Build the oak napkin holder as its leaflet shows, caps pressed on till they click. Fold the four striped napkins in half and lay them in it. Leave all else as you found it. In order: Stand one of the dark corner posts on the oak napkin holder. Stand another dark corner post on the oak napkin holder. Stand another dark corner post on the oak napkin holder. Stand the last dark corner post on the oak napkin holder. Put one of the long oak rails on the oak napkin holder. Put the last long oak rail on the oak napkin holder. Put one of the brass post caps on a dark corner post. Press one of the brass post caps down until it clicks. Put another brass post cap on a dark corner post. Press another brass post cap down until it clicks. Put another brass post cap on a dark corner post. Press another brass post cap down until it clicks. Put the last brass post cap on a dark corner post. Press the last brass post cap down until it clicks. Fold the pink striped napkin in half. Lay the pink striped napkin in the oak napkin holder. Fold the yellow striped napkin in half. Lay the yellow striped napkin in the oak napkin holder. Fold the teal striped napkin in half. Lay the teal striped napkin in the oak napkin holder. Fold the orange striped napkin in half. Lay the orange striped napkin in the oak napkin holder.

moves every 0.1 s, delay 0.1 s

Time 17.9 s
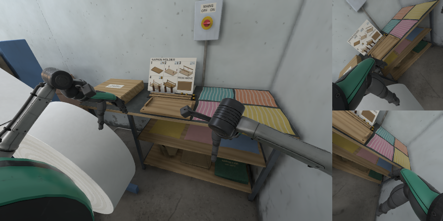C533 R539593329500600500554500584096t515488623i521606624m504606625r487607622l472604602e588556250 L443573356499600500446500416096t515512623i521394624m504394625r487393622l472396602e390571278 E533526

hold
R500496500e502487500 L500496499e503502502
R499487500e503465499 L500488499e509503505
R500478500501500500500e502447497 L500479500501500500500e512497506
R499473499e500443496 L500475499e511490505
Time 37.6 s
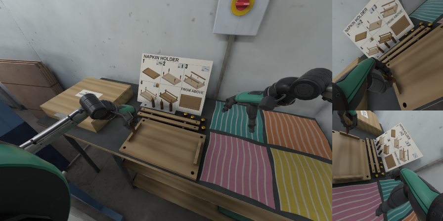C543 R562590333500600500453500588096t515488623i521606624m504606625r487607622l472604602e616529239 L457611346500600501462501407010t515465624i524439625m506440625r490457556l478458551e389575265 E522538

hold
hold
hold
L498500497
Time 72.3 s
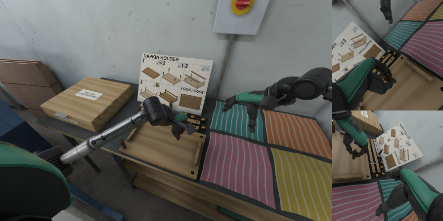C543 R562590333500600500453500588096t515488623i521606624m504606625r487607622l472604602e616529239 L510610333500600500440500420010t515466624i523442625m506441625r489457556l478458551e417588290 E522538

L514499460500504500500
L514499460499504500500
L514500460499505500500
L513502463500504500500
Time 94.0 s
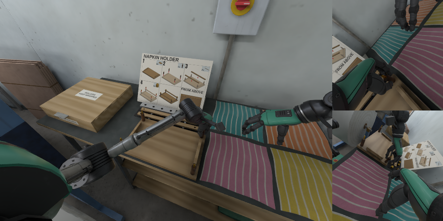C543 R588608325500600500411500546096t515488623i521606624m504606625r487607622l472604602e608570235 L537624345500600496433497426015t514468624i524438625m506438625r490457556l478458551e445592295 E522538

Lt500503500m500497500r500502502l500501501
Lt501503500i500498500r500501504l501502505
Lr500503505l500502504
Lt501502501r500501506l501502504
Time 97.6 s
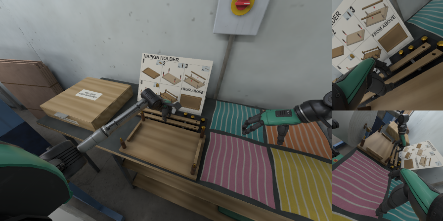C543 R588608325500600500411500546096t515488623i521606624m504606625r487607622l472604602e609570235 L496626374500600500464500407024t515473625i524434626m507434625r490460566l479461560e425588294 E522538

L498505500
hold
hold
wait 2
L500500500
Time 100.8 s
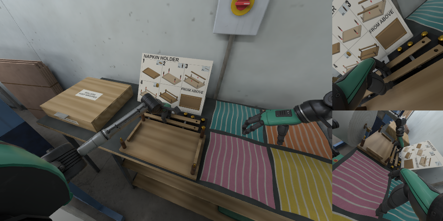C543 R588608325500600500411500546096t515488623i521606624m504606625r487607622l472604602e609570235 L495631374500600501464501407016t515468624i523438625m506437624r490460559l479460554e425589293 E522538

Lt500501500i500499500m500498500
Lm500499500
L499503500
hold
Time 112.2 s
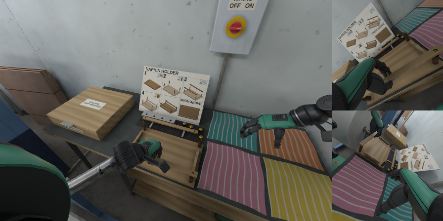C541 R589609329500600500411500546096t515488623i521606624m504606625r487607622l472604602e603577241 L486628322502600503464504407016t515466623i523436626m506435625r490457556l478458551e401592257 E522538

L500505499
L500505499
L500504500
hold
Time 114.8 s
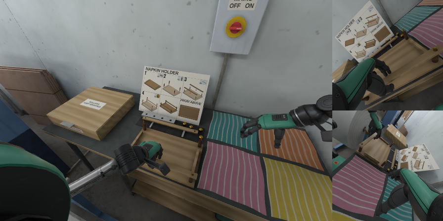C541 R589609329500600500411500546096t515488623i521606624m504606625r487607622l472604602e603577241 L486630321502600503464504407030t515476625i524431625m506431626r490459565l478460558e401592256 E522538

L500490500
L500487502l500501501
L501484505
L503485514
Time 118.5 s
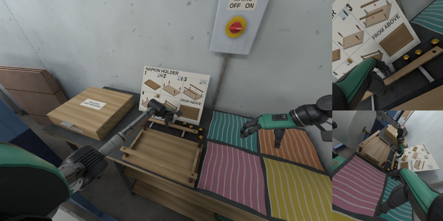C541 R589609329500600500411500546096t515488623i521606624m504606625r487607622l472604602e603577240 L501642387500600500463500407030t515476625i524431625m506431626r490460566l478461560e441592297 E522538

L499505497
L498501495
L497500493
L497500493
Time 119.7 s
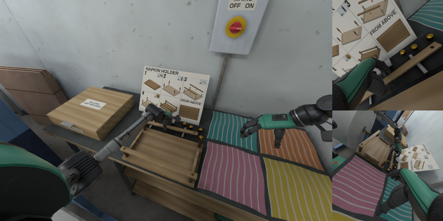C541 R589609329500600500411500546096t515488623i521606624m504606625r487607622l472604602e603577241 L499644383500600500464500407030t515476625i524431625m506431626r490460566l478461560e438594293 E522538

L501503501
L501502501
hold
hold
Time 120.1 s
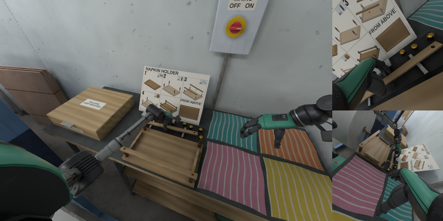C541 R589609329500600500411500546096t515488623i521606624m504606625r487607622l472604602e603577241 L499646383500600500464500407030t515476625i524431625m506431626r490460566l478461560e438594293 E522538

hold
Lt500494500i500504501m500506500
hold
Lt500494500i500504500m500506500
Lt500499499m500501499
Lt501493498i499505499m500504498r500500499l501500499
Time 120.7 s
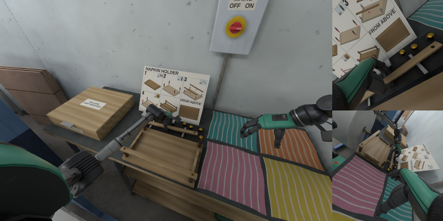C541 R589609329500600500411500546096t515488623i521606624m504606625r487607622l472604602e603577241 L499646383500600500464500407020t515471625i524434626m506436626r490460566l478461560e438594293 E522538

Lt502484495i499508498m500508497r500500497l501499498
Lt502477492i498512496m499511495l501500497
Lm499510496r500500497l501500497
L500500500m499510496r500500497l501500498
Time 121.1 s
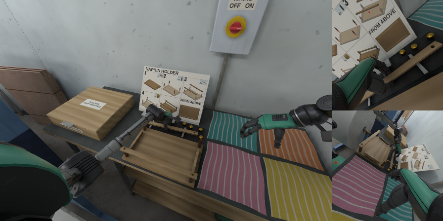C541 R589609329500600500411500546096t515488623i521606624m504606625r487607622l472604602e603577240 L499646383500600500464500407016t515468624i523437625m506438625r490460564l479461558e438594293 E522538

Lr500500497l501500498
Lr500500497l500500498
Lr500500497l500500498
hold
Lr500499497l500499498
L500498499
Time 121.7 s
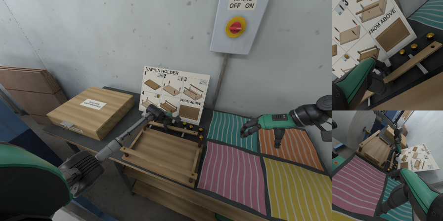C541 R589609329500600500411500546096t515488623i521606624m504606625r487607622l472604602e603577241 L499646383500600500464500407016t515468624i523437625m506438625r490461560l479461554e438594293 E522538

L500497499
L499495500
L499494500r500499499l500499499
L500493500
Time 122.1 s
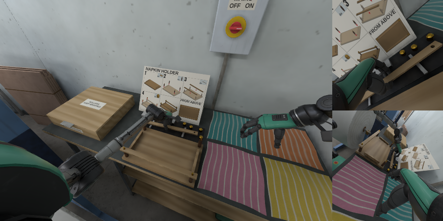C541 R589609329500600500411500546096t515488623i521606624m504606625r487607622l472604602e603577240 L499645383500600500464500407016t515468624i523437625m506438625r490460557l479460552e438594293 E522538

L500487499e496496504
L501477498r499498499l500499499
L501469496
L502466495
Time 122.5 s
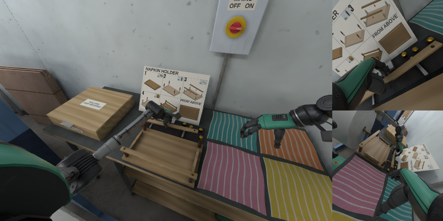C541 R589609329500600500411500546096t515488623i521606624m504606625r487607622l472604602e603577240 L499639383500600500464500407016t515468624i523437625m506438625r490459556l478459551e436593294 E522538

L502467494
L502469492
L503476487499501500500
L504486480
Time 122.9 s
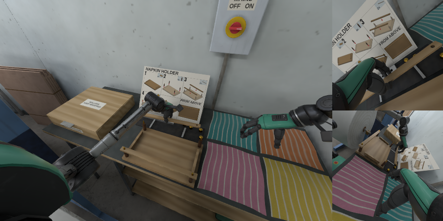C541 R589609329500600500411500546096t515488623i521606624m504606625r487607622l472604602e603577241 L500626380500600501464501407016t515468624i523437625m506438625r490457556l478458551e435592295 E522538

L504496475499502500500
L503500473
L503501475499502500500
L504502476
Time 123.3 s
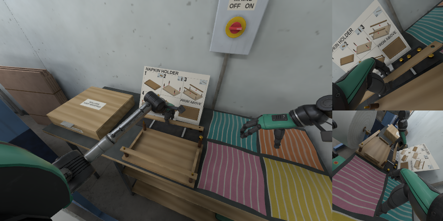C541 R589609329500600500411500546096t515488623i521606624m504606625r487607622l472604602e603577241 L501623371500600500462500408016t515468624i523437625m506438625r490457556l478458551e431594292 E522538

L503504482499501499500
L502505490t501480493
L500505497
L500505499
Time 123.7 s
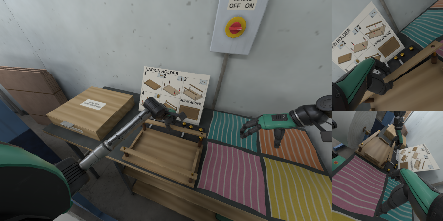C541 R589609329500600500411500546096t515488623i521606624m504606625r487607622l472604602e603577241 L503624364501600499460500408016t515468624i523437625m506438625r490457556l478458551e429596288 E522538

L500503500
hold
hold
hold
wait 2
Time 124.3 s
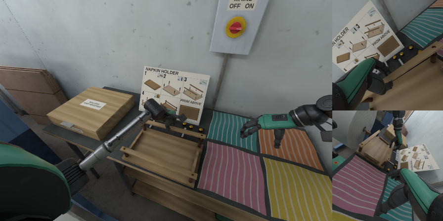C541 R589609329500600500411500546096t515488623i521606624m504606625r487607622l472604602e603577241 L503626364501600499460499408016t514468624i523437625m506438625r490457556l478458551e429596288 E522538

L500500500501500501500
hold
L501500500502500501500
L501500500502500501500
hold
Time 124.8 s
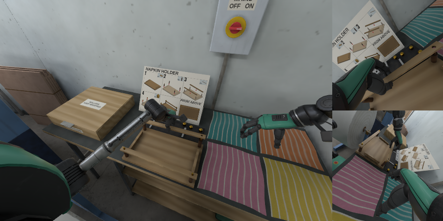C541 R589609329500600500411500546096t515488623i521606624m504606625r487607622l472604602e603577241 L503626364500600501460500408016t514468624i523437625m506438625r490457556l478458551e429596288 E522538

L500499500500500501500
hold
hold
hold
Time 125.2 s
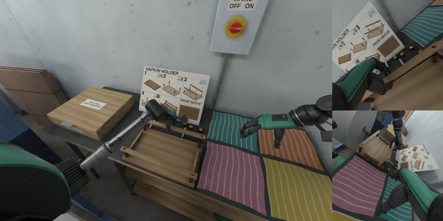C541 R589609329500600500411500546096t515488623i521606624m504606625r487607622l472604602e603577241 L503626364499600501460501408016t514468624i523437625m506438625r490457556l478458551e430596288 E522538

L500501500
L500501500501501499500
L500502500
L499502500501500500500
L499503500
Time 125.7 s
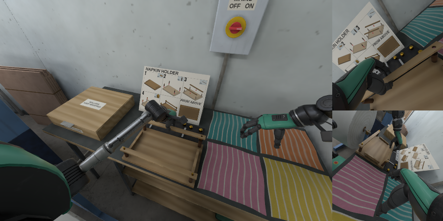C541 R589609329500600500411500546096t515488623i521606624m504606625r487607622l472604602e603577241 L503626364499600502460502409016t514468624i523437625m506438625r490457556l478458551e429596288 E522538

L500504499
L500504499
L500503500
L500503500
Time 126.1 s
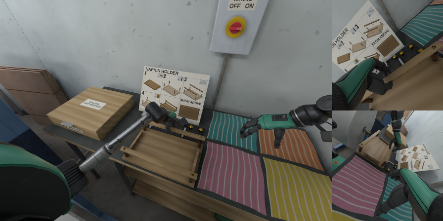C541 R589609329500600500411500546096t515488623i521606624m504606625r487607622l472604602e603577241 L503628364499600502460502408016t514468624i523437625m506438625r490457556l478458551e429596287 E522538

L501504500
L501505500
L500506500
L499506499
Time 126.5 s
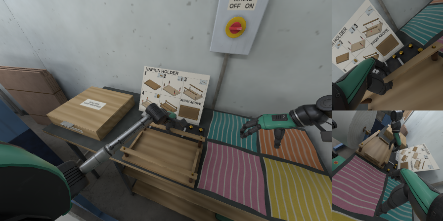C541 R589609329500600500411500546096t515488623i521606624m504606625r487607622l472604602e603577241 L503630364499600503460502408016t514468624i523437625m506438625r490457556l478458551e429597287 E522538

L500505499
L500503500
hold
hold
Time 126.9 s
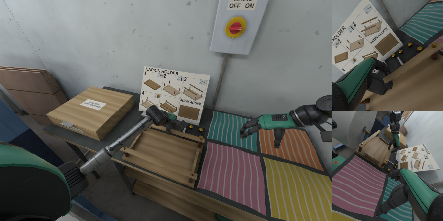C541 R589609329500600500411500546096t515488623i521606624m504606625r487607622l472604602e603577241 L503632364499600503460502408016t514468624i523437625m506438625r490457556l478458551e429597286 E522538

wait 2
Lt501490497i500505498m500505498
Lt500499500i500501500m500501500
Lt500501500i500499500m500499500
Lt500501500i500498500m500498500
Lt500501500i500498500m500498500
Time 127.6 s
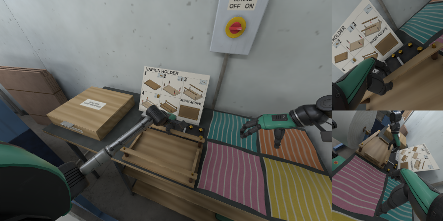C541 R589609329500600500411500546096t515488623i521606624m504606625r487607622l472604602e603577241 L503632364499600503460502408019t514470624i523436625m506436625r490457556l478458551e429597286 E522538

Lt500502500i500497500m500497500
Lt501505500i500495500m500495500r500500503l500501503
Li500496500r500501504
Li500498500r500502507l501502506
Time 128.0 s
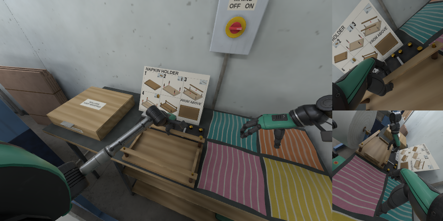C541 R589609329500600500411500546096t515488623i521606624m504606625r487607622l472604602e603577241 L503632364499600502460502408026t514473624i523432625m506432625r490457557l478459552e429597286 E522538

Ll501501503
Lr500499504
Lr500500502l500500502
Lr500500502
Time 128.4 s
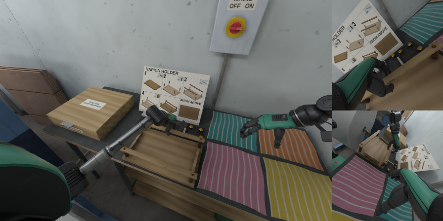C541 R589609329500600500411500546096t515488623i521606624m504606625r487607622l472604602e603577241 L503632364499600502460502408030t514475624i523431625m506431625r490459563l479460556e429597286 E522538

hold
Ll500500502
L500498500t501501500i500499500r500501501
L500495500
L500491500l501501501
L500488500
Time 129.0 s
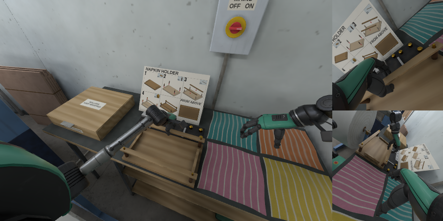C541 R589609329500600500411500546096t515488623i521606624m504606625r487607622l472604602e603577241 L503631364499600502460502408031t515476624i523430625m506431625r490460566l478460559e429597286 E522538

L501485500
L502482500
L507482500500503500500
L512486500500508500500
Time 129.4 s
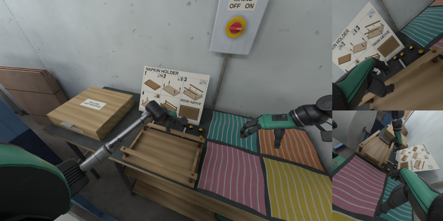C541 R589609329500600500411500546096t515488623i521606624m504606625r487607622l472604602e603577241 L503625364499600503460502408031t515476624i523430625m506431625r490460566l479461560e430596288 E522538

L518492499500512500500
L522496500500514500500
L525499500499515500500
L526500500499515500500
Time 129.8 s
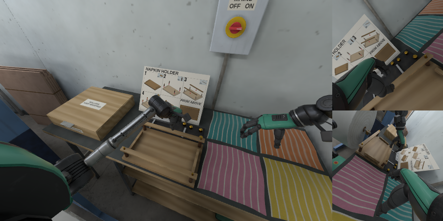C541 R589609329500600500411500546096t515488623i521606624m504606625r487607622l472604602e603577241 L510622364499600503447502415031t515476624i523430625m506431625r490460566l479461560e433594292 E522538

L527500500500515500500
L526499500500516500500
L526499500500516500500
L526499500500515499500
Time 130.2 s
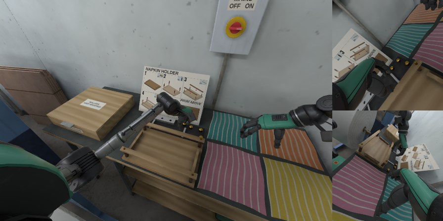C541 R589609329500600500411500546096t515488623i521606624m504606625r487607622l472604602e603577241 L521622364499600501429500429031t515476624i523430625m506431625r490460566l479461560e439592296 E522538

L526499500500515499500
L526500500499515500500
L526500500500515500500
L526500500500515500500
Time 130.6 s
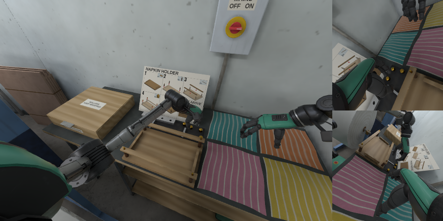C541 R589609329500600500411500546096t515488623i521606624m504606625r487607622l472604602e603577241 L532622364500600501416500446031t515476624i523430625m506431625r490460566l479461560e447589301 E522538

L524502500500515500500
L521505500500514500500
L515513500500510500500
L509522500
